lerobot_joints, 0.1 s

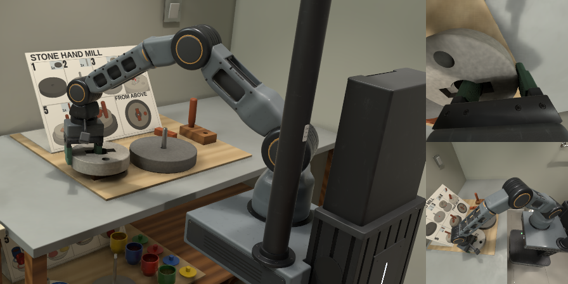R joints -25 47 78 1 55 44, 556 239 51, 0 1 -100, 33 94 1, 65. Torso joints 467. Base. Camera -605 944 625, 65 -67 -35, -69 -72 10
{"j1.pos": -25.4, "j2.pos": 46.6, "j3.pos": 78.0, "j4.pos": 0.9, "j5.pos": 55.0, "j6.pos": 44.0, "grip.pos": 69, "t1.pos": 467.1, "forward.pos": 0.0, "left.pos": 0.0, "turn_left.pos": 0.0}

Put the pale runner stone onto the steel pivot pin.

{"j1.pos": -25.3, "j2.pos": 44.9, "j3.pos": 78.4, "j4.pos": 0.8, "j5.pos": 56.3, "j6.pos": 44.0, "grip.pos": 26, "t1.pos": 467.1, "forward.pos": 0.1, "left.pos": 0.0, "turn_left.pos": 0.0}
